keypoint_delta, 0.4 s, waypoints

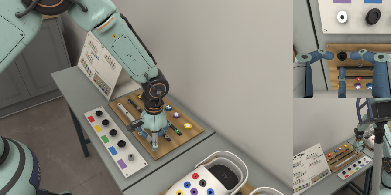R 15 601 501, 0 100 0, -8 0 100, 45, tips 0 -31 133, 26 15 133, -27 15 132. Base. Camera 640, -1 63 78, 100 2 0

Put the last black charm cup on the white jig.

R500529500500500500500500500t500500500i500500500m500500500
